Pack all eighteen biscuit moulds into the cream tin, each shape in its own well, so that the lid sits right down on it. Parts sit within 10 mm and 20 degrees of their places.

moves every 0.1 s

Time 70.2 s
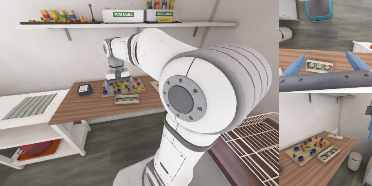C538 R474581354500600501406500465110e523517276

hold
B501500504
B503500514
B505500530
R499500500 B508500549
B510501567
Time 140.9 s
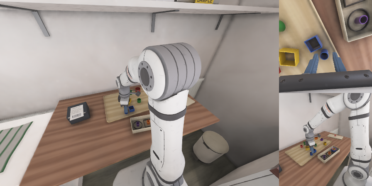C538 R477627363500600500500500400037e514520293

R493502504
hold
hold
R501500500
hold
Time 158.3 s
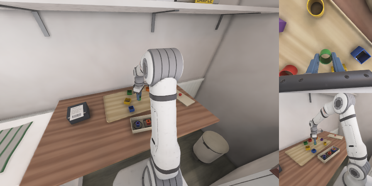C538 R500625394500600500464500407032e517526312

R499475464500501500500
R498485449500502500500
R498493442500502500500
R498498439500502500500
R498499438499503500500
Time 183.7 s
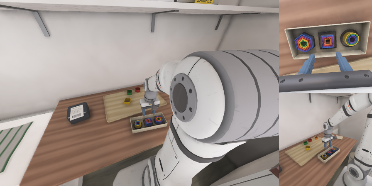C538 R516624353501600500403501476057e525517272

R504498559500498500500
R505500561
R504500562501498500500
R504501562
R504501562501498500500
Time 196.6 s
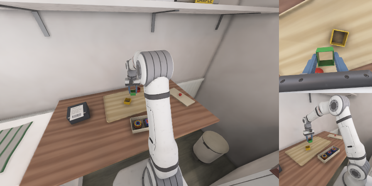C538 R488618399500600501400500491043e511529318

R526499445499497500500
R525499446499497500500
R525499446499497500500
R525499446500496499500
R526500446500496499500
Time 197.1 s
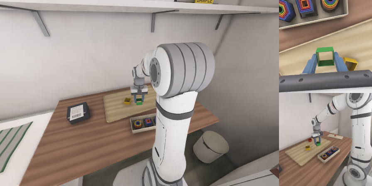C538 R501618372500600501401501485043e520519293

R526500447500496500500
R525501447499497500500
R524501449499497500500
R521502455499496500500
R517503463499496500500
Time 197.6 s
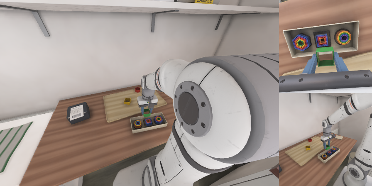C538 R513619348500600501402500479043e526517268

R512503475499497499500
R507502485500498499500
R503500494
R501500498
R500500500499500500500
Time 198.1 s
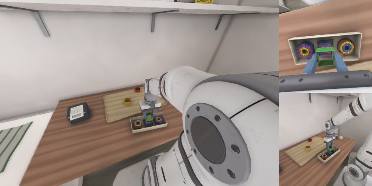C538 R516620342500600501403501477043e527518260

hold
hold
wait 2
R501506500
R501512500
R501518499
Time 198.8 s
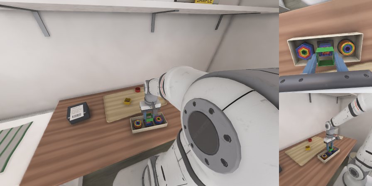C538 R516622342500600500403500477043e527518262

R500519499
R500519500
R500519500
R500518500
R500515500501500500508
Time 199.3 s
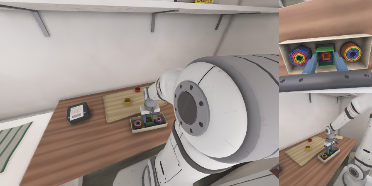C538 R516632342500600500403500477043e526517269

R500509500
R500503500500500500500
hold
hold
hold
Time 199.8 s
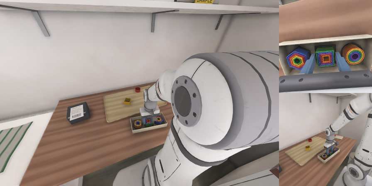C538 R516634342500600500403500477051e526517270

R500494500
R500487501
R499480503
R498477507500500500512
R495480522
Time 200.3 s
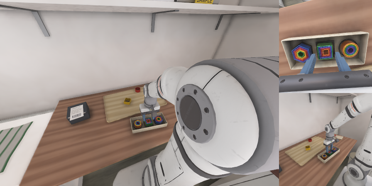C538 R515626344500600500403500477051e526517267

R492486537500499500500
R489494551
R488498557500499500500
R488499559500499500500
R488500560500498500500
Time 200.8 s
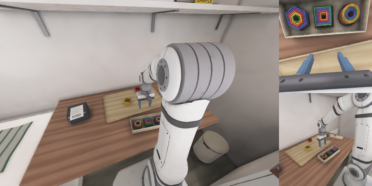C538 R510623370501600500403501475063e523518288

R488500560
R487501560501498500500
R487501560
R487501559501498500500
R488500559
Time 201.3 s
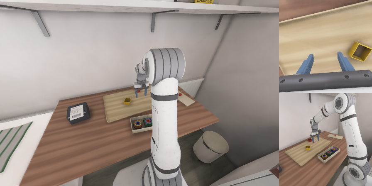C538 R503624399501600500404501472063e518526314

R488501559501498501500
R488503559
R488506558500498500500
R490508550
R492509541501498500500
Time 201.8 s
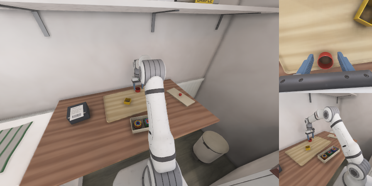C538 R497626427501600499405500469063e513542337

R495506527
R496504517
hold
hold
hold
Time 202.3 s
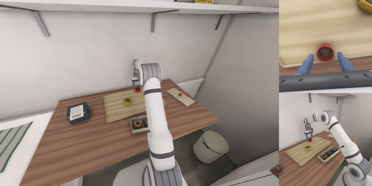C538 R496627433500600501405501469063e512548344

R500500500
hold
R500503500
R501508500
R501513499500500500497
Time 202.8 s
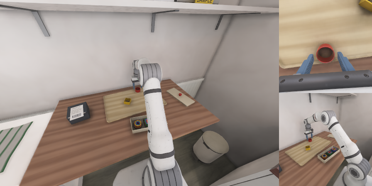C538 R496630433500600501405501469063e511548344

R501515500
R500511500
R500506500500500500497
hold
R500499499500500500497
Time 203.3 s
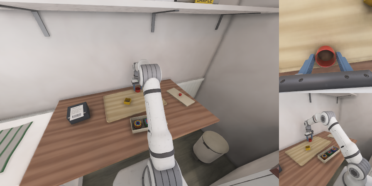C538 R496634433500600501405501468054e511549345

hold
R500500500500500500497
R500500500
R500500500500500500497
hold
hold
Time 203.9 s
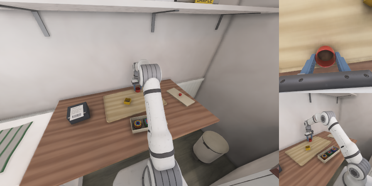C538 R496634433500600501405501468051e511549345

R500494500
R500486500
R500474498
R500468494500499500500
R500469479500497500500
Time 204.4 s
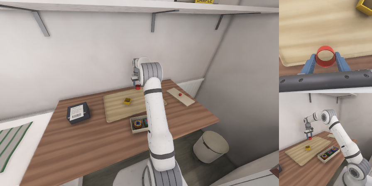C538 R496623432500600501405501468051e512547343

R501476463500495500500
R501485447500492500500
R501492441500489500500
R501498438499487500500
R501499438499487500500
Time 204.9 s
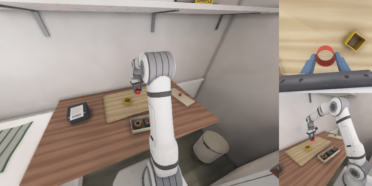C538 R497618405500600501412501452051e514530321

R501499438499488500500
R501499438500488500500
R501499437500487500500
R501499437500487500500
R501499438499488500500
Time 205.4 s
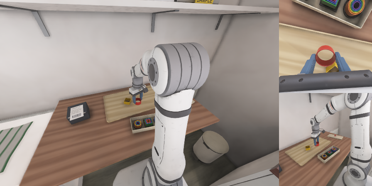C538 R497618374500600502425501434051e519520295

R500500438499488500500
R501501438499488500500
R501501440499487500500
R501502447499487500500
R500503456499488500500
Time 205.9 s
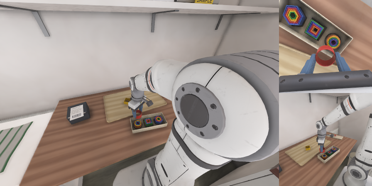C538 R498619345500600501440501420051e526517270

R500503470500490500500
R500502482500493500500
R500501492499496500500
hold
hold
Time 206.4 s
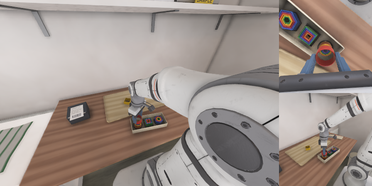C538 R498620338500600500448500415051e530518262

hold
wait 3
R500505500
R501511500
R501516499
R500517500
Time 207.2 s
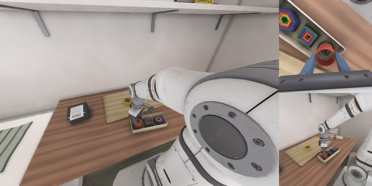C538 R499624338500600500448500415051e529517264

R499518500
R499519501
R500518500
R500514500501500500509
R500508500
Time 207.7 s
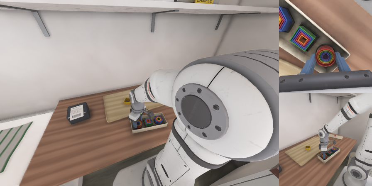C538 R498633338500600501448500415051e526517270

R500503500500500500500
hold
hold
hold
R500494500
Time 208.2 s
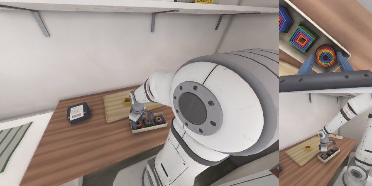C538 R498633338500600500448500415060e526517271

R500488501
R498480503
R496478509
R490481524500498500500
R485488539500495500500
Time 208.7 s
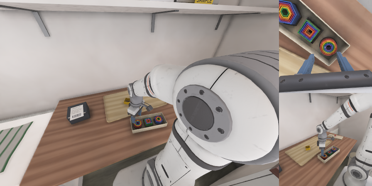C538 R495624344500600501449501414060e527517270

R480495551500493500500
R478498555500491500500
R477500557500490500500
R477501557500489500500
R477504556500489500500
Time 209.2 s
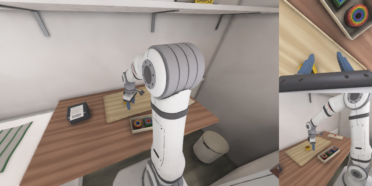C538 R484624371500600500464500407060e516520294

R478506555501489500500
R480508548501490501500
R484508539501490501500
R489506526501492500500
R494504516501494500500
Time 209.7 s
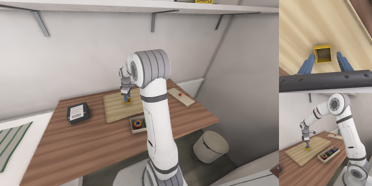C538 R476627391500600500480500402060e508527313

R497502507
hold
hold
hold
R500506500500499500500
R500512500500499500497
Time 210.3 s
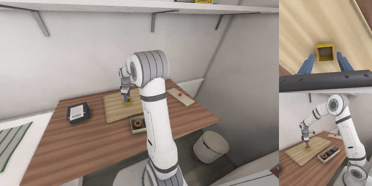C538 R476628392500600501482501402060e507528315

R501516500
R501514500
R501509500500500500497
hold
R500500500500500500497
